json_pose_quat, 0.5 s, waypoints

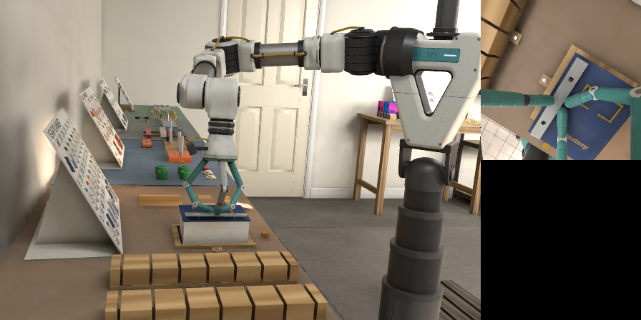R 494 -334 850, 12 7 -99, -69 -71 -13, 14, tips 0 -17 166, 11 7 166, -7 7 168. Base. Camera 1400 330 1222, -82 -54 -19, -56 82 6
{"arm": {"position": [0.494, -0.334, 0.850], "rotation": [0.055, -0.925, 0.374, -0.042], "gripper": 0.014, "thumb": [0.000, -0.017, 0.166], "index": [0.011, 0.007, 0.166], "middle": [-0.007, 0.007, 0.168]}, "base": [0.000, 0.000, 0.000]}

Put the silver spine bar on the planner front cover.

{"arm": {"position": [0.494, -0.332, 0.848], "gripper": 0.000, "thumb": [0.000, -0.013, 0.164], "index": [0.011, 0.005, 0.165], "middle": [-0.007, 0.002, 0.166]}}
